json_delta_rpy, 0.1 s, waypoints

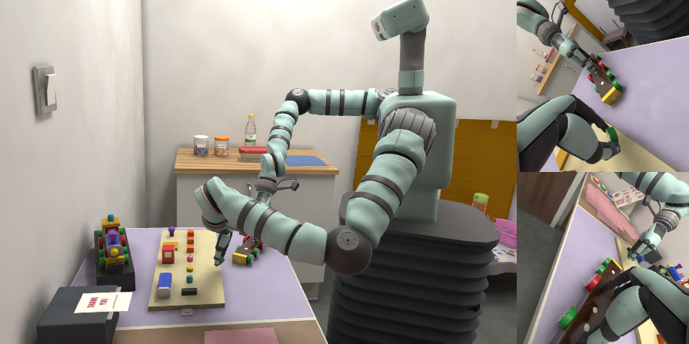R 392 112 38, 0 0 -100, 12 99 0, 58, tips 13 -11 103, 13 82 106, 6 36 62. L 440 328 50, 12 9 -99, -7 99 9, 9, tips 13 -23 105, 13 -53 105, 6 -36 55. Base. Camera 145 1145 517, 24 -93 -27, -96 -26 5

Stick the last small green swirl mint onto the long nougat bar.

{"right": {"position": {"x": -1.1, "y": -1.8, "z": -6.4}, "rotation": {"roll": -1.4, "pitch": 0.5, "yaw": -0.4}, "grip": 0.67, "thumb": {"thumb_x": 0.0, "thumb_y": 0.8, "thumb_z": 0.6}, "index": {"index_x": 0.7, "index_y": -6.9, "index_z": 0.8}, "middle": {"middle_x": 0.0, "middle_y": 0.8, "middle_z": -0.7}}, "left": {"position": {"x": 8.1, "y": -30.7, "z": -0.4}, "rotation": {"roll": 0.0, "pitch": 12.4, "yaw": -1.1}, "grip": 0.00, "thumb": {"thumb_x": 0.2, "thumb_y": -7.4, "thumb_z": -1.5}, "index": {"index_x": 0.9, "index_y": 6.9, "index_z": -1.9}, "middle": {"middle_x": -0.1, "middle_y": 0.0, "middle_z": -0.1}}, "base": {"forward": -0.3, "left": 0.2, "turn_left": 0.0}}
